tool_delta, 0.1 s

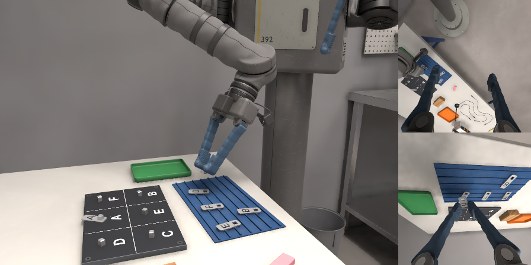R 15 265 685, -45 84 -30, 56 0 -83, 16. L 311 20 653, 0 100 0, 83 0 -55, 124. Camera 1128, 0 27 96, 100 0 0

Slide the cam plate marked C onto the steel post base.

R460525518487500480498 L500500500
